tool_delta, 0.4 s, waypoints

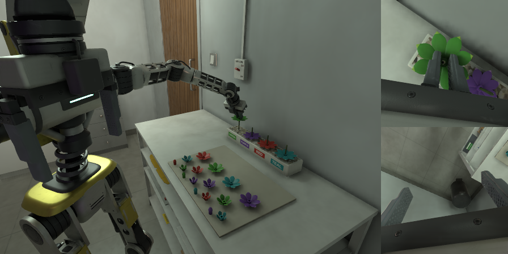R -152 133 247, 0 100 0, 38 0 92, 110. L 258 438 1089, 37 84 40, 74 0 -68, 13. Base. Camera 583, -2 41 91, 100 5 0

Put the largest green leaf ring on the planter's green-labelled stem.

R500500500 L493500511500500500495 B500500500
